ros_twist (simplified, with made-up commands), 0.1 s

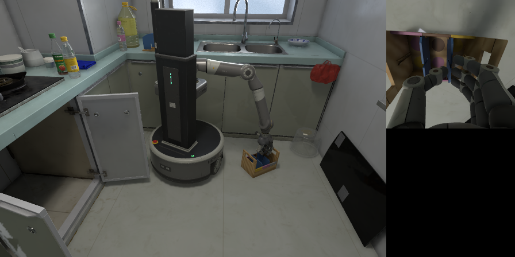R 251 -567 154, 11 -9 -99, 83 -54 14, 7, tips 0 -18 175, 30 14 177, 0 13 177, -30 13 177. Base. Camera -1214 -765 1253, 73 42 -54, 50 -87 0

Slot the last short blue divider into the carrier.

twist: {linear: {x: 0.002, y: 0.006, z: 0.140}, angular: {x: 0.00, y: 0.00, z: 0.00}}
gripper: {position: 0.014}
thumb: {thumb_x: 0.000, thumb_y: 0.000, thumb_z: 0.000}
index: {index_x: 0.000, index_y: 0.024, index_z: 0.011}
middle: {middle_x: 0.000, middle_y: 0.018, middle_z: 0.006}
ring: {ring_x: 0.000, ring_y: 0.020, ring_z: 0.005}
cmd_vel: {linear: {x: 0.000, y: 0.000}, angular: {z: 0.00}}
